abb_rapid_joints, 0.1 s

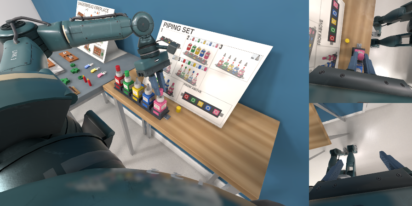R joints 119 80 -82 127 -62 115 -127, 287 -326 242, 0 0 -100, 0 -100 0, 110. L joints 103 78 -98 115 115 -81 -59, 376 283 120, -4 -40 -92, -100 9 1, 18. Torso joints 362. Base. Camera 89 54 431, 52 47 -72, 67 -75 0
T_ROB_R: MoveAbsJ [119.2,80.0,-82.4,126.8,-62.4,114.9,-126.7], vmax, fine, tool0;
T_ROB_R: g_MoveTo 110.0;
T_ROB_L: MoveAbsJ [103.2,78.0,-98.2,114.6,114.8,-81.2,-59.3], vmax, fine, tool0;
T_ROB_L: g_MoveTo 17.8;
Set_torso [361.7];
Set_base [0.0,0.0,0.0];

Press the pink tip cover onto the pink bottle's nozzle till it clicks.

T_ROB_R: MoveAbsJ [119.2,79.8,-82.5,126.7,-62.5,114.8,-126.6], vmax, fine, tool0;
T_ROB_L: MoveAbsJ [101.7,78.1,-98.8,114.7,113.8,-79.6,-60.0], vmax, fine, tool0;
T_ROB_L: g_MoveTo 0.0;
Set_base [0.0,0.1,0.0];
